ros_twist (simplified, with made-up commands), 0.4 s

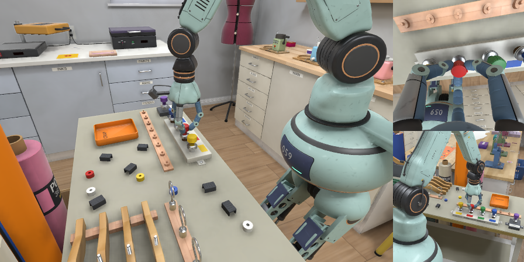R 374 -138 68, 1 0 -100, -53 -85 0, 21, tips 0 -19 146, 16 11 146, -16 8 146. Base. Camera 507 478 412, -23 -84 -50, -96 26 1

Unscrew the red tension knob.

twist: {linear: {x: 0.000, y: 0.000, z: 0.000}, angular: {x: -0.02, y: 0.01, z: 1.94}}
gripper: {position: 0.006}
thumb: {thumb_x: 0.000, thumb_y: 0.003, thumb_z: -0.002}
index: {index_x: -0.007, index_y: -0.004, index_z: -0.004}
middle: {middle_x: 0.008, middle_y: -0.004, middle_z: -0.005}
cmd_vel: {linear: {x: 0.000, y: 0.000}, angular: {z: 0.000}}
